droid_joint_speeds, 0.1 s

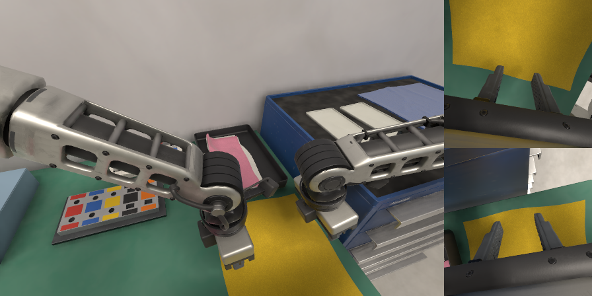R joints 92 70 -114 142 68 -98 -14, 263 -313 65, -2 -37 -93, -100 5 0, 50. L joints 107 -8 -116 105 -82 52 15, 279 -110 63, -1 -13 -99, -100 5 0, 44. Torso joints 403. Base. Head -20 40. Camera 120 -29 466, 72 -26 -64, -34 -94 0

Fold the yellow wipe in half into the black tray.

[-0.22, -0.01, -0.12, -0.10, -0.29, 0.17, 0.01, 0.54, -0.14, -0.16, -0.16, -0.14, -0.12, -0.03, 0.06, 0.60, -0.001, 0.000, 0.000, 0.00, 0.00, 0.00]
